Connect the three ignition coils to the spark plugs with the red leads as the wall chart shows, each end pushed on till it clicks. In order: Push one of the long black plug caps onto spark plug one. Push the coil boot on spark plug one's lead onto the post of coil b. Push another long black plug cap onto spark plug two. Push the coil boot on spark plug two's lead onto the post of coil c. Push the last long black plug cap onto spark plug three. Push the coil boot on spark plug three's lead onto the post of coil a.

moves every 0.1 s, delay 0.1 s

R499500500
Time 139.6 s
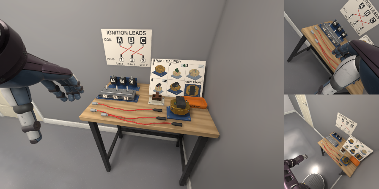C534 R460536286500600500488500599081t513490603i518589604m503590605r489590602l476588586e531486259 E494533

hold
Ri501500500r500491501l500498501
Rm501500500r500464495l502480506
Ri502500500m502500500r502446473l505455497
Rr502457456l506449473
Rl503468461
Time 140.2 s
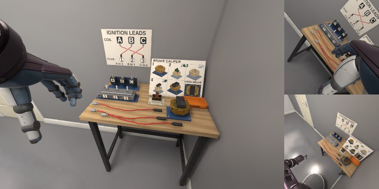C534 R460536286500600500488500599081t513490603i519589604m505590605r490542587l479554589e531486259 E494533

Rl502490471
Rl501499488
Rr500500496l501500495
Rr500500498l500500498 B501502499
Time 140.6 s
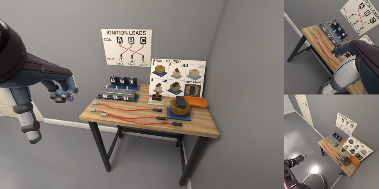C534 R460536286500600500488500599081t513489603i520589604m505590605r491533559l482532553e531486259 E494533

Rr500500498l500500498 B504506497
Rr500500499l500500499 B508512495
B512518492
B516524489
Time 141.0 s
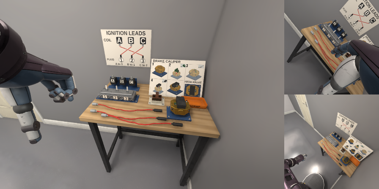C534 R460536286500600500488500599081t513489603i520589604m505590605r491533556l482532551e529486260 E494533

Rr500501499 B520529486
B524534484
B528539482
B531544479
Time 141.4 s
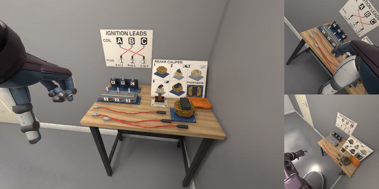C534 R460536286500600500488500599081t513489603i520589604m505590605r491534555l482533550e528486260 E494533

B533548478
B536551476
B538554475
B539556473
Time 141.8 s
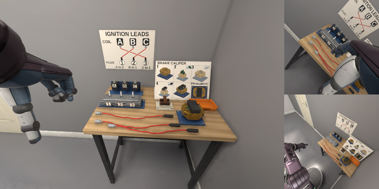C534 R460536286500600500488500599081t513489603i520589604m505590605r491534555l482533550e529486261 E494533

B541558472
B543560472
B543561472
B543561471
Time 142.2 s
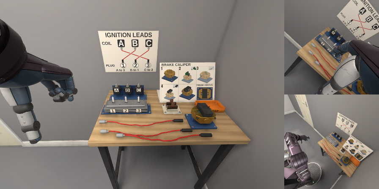C534 R460536286500600500488500599081t513489603i520589604m505590605r491534555l482533550e528486261 E494533

B542559472
B541558473
B540557473
B538554474
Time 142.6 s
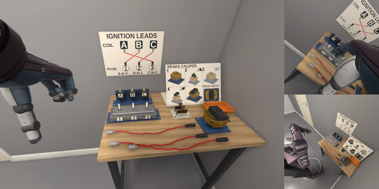C534 R460536286500600500488500599081t513489603i520589604m505590605r491534555l482533550e529486260 E494533

B537553475
B534549477
B532546479
B529541481
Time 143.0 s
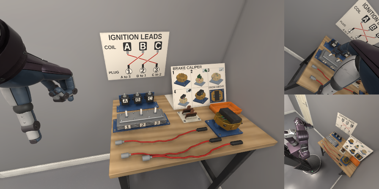C534 R460536286500600500488500599081t513489603i520589604m505590605r491534555l482533550e530486260 E494533

B525536483
B521530486
B517526488
B514520491
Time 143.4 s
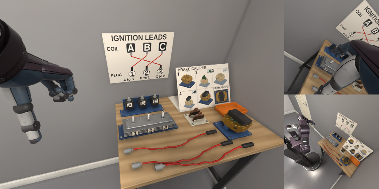C534 R460536286500600500488500599081t513489603i520589604m505590605r491534555l482533550e531486259 E494533

B509514493
B505508496
hold
hold
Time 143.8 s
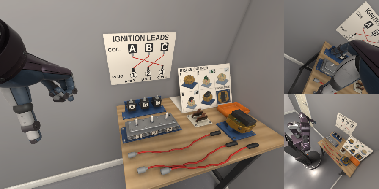C534 R460536286500600500488500599081t513489603i520589604m505590605r491534555l482533550e532486259 E494533

hold
hold
hold
E499501
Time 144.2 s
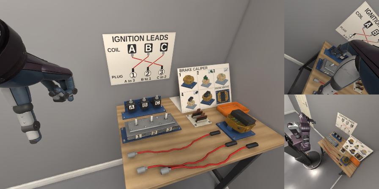C534 R460536286500600500488500599081t513489603i520589604m505590605r491534555l482533550e531486259 E494533

E487514
E464538
E441561
E433569
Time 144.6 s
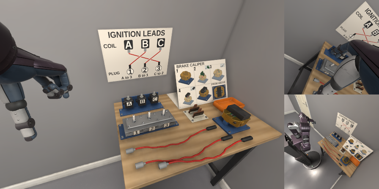C539 R456534283500600500480500598081t513489603i520589604m505590605r491534555l482533550e529484262 E489538

E447555
hold
hold
hold
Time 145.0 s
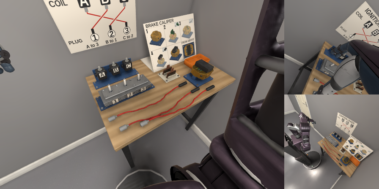C551 R445529274500600500460500592081t513489603i520589604m505590605r491534555l482533550e520479269 E477551

hold
hold
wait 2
R499498500
R499493500e500493500
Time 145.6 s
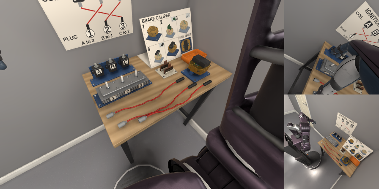C552 R444529274500600500459500591081t513489603i520589604m505590605r491534555l482533550e520479269 E477551

R500487499e500486500
R500480499e500479500
R499475499e500477500
R499471500e500476500
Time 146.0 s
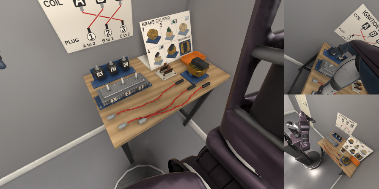C552 R444529274500600500459500591081t513489603i520589604m505590605r491534555l482533550e520479269 E477551

R499472500e500476500
R500474500e500476500
R500476500e500476500
R500477500e500476500
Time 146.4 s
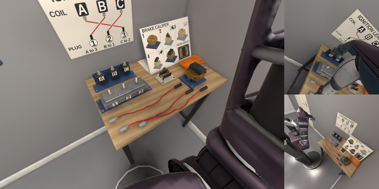C552 R444527274500600500459500591081t513489603i520589604m505590605r491534555l482533550e520479269 E477551

R499477500e500476500
R499477499e500476500
R499477499e500476500
R499476500e500476500
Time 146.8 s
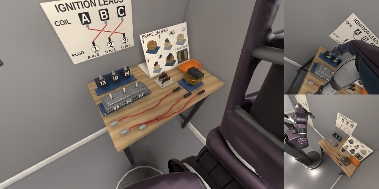C552 R444528274500600500459500591081t513489603i520589604m505590605r491534555l482533550e520479269 E477551

R499477500e500476500
R499476500e500476500
R500477499e500476500
R500477499e500476500
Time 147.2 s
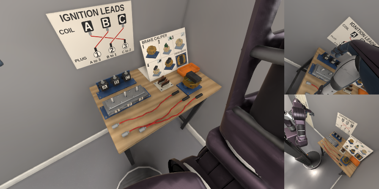C552 R444528274500600500459500591081t513489603i520589604m505590605r491534555l482533550e520479269 E477551

R500479500e500476500
R499484500e499479500
R499491500e499487500
hold
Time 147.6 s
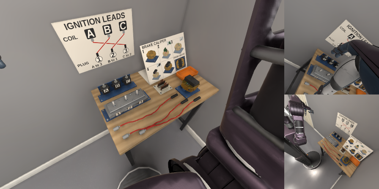C552 R444529274500600500459500591081t513489603i520589604m505590605r491534555l482533550e520479269 E477551

hold
hold
R499500499
R498502498498500501500
R497504495495500502500
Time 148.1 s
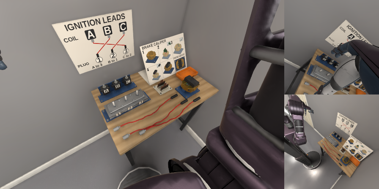C552 R444529274500600499459500591081t513489603i520589604m505590605r491534555l482533550e520479270 E477551

R495507492491500503500
R494510489486501504500e497506518
R492512485482501505500e496509524
R491512482478502506500e496512529
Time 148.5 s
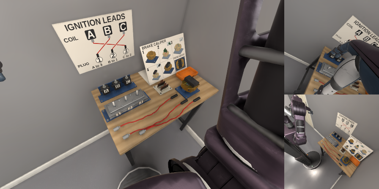C552 R442533269495598483460514590081t513489603i520589604m505590605r491534555l482533550e519481276 E477551

R490512478475503507500e496514531
R491510475470504507500e496518535
R492507472466506507500e496522539
R493502472462508506500e496527541
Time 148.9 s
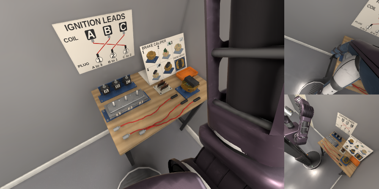C552 R438537258485584448462543582081t513489603i520589604m505590605r491534555l482533550e517487288 E477551

R494496472458510504500e497532543
R495490474454511502500e497537544
R497482478451513500500e499543545
R498476485448514498500e500549544
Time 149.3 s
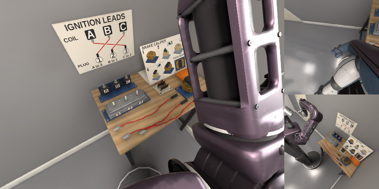C552 R436532247472541413470582549081t513489603i520589604m505590605r491534555l482533550e516501304 E477551

R500471494445514495500e502556542
R501467504442515492500e504561539
R503465515440514488500e507567535
R504465528438513485500e509570529
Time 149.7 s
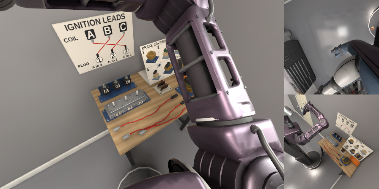C552 R436518248454478414484597484081t513489603i520589604m505590605r491534555l482533550e517523319 E477551

R506469541437511483500e512573523
R507475552437509481500e515575517
R509484562436507480500
R510494570435505480500e522577503
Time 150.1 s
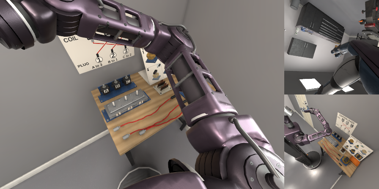C552 R438506268433438460498556417081t513489603i520589604m505590605r491534555l482533550e523550326 E477551

R513506575435502481500e525577496
R515518577436500482500e525575488
R517529577437499484500e528570482
R520539578438500486500e531566476
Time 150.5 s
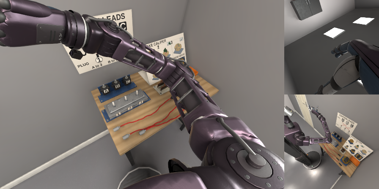C552 R443512300416447513501473404081t513489603i520589604m505590605r491534555l482533550e534577323 E477551

R521550577442504489500
R523562579446511490500
R525574579451519489500
R531587577458527486500
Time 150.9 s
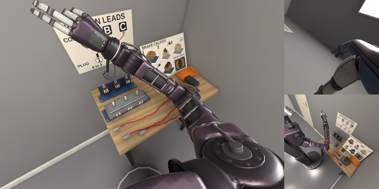C552 R451535332415484550484417446081t513489603i520589604m505590605r491534555l482533550e546597312 E477551

R538599573463532481500
R547606563468534477500e531528461
R555609551472534473500e529523461
R561608536475531470500e527519463
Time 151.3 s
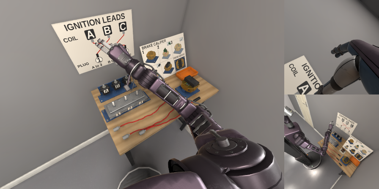C552 R469576359445534577448415500081t513489603i520589604m505590605r491534555l482533550e559609297 E477551

R565602522476527469500e526513466
R566593509478523470500e524509469
R563581499480520471500e521506472
R559570492481516474500e518504476
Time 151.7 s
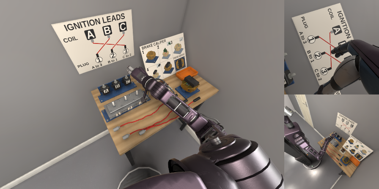C552 R495613365490569572426446541081t513489603i520589604m505590605r491534555l482533550e569612285 E477551

R553558488483513477500e515502479
R546546486486510481500e513500483
R537534487489508484500e510499487
R528525489491506488500e508499491
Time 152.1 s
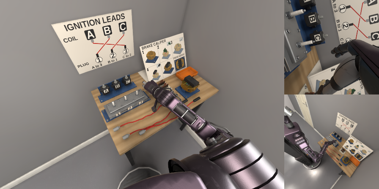C552 R515633360518580557423475559081t513489603i520589604m505590605r491534555l482533550e574613278 E477551

R518516492494504492500e505500494
R509508495497502496500
R502502498499501498500
hold
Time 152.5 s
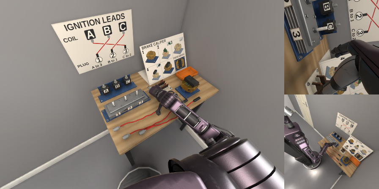C552 R520637358526581552424484563081t513489603i520589604m505590605r491534555l482533550e576613277 E477551

hold
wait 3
R498499499
hold
hold
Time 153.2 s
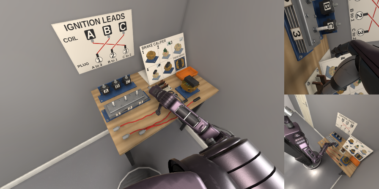C552 R520637358527581552424485563081t513489603i520589604m505590605r491534555l482533550e575613277 E477551

hold
R505502501498501500500t500505501i500493501m500494500
R513506503495503499500t500512501i500485501m500488500
R528512506492506499500t500512501m500488500
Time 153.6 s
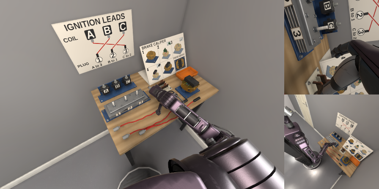C552 R522638358528583549425487565075t513495604i520581606m505584605r491534555l482533550e576612277 E477551

R540517508490508499500t500512500i500489500m500488500
R551520508490509499500t500512500i500489500m500488500
R555521506492509500500t500512500i500490500m500488500
R557521504494509500500t500505500i500495500m500495500
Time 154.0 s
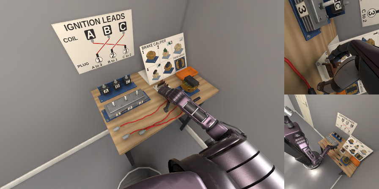C552 R540646361533588535433496574045t513510605i520566605m505568605r491534555l482533550e583607277 E477551

R556520502495509500500t500504500i500497500m500495500
R555521500496509500500t500499500i500499500m500499500
R550521499497509501500t500506499i500496499m500496499r500500499l500500499
R538521499499507501500t500502500i500499500m500499500r500499500
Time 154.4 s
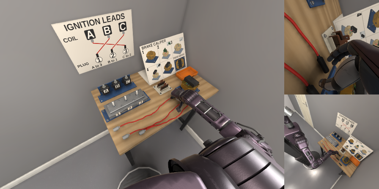C552 R561654361536590526442500581038t513513604i520563605m505564605r491534555l482533550e590602274 E477551

R524518500500505500500t500507499i500496499m500496499r500500499
R511511500t500499500i500502500m500501500r500500501
Rt500499500m500501500
hold
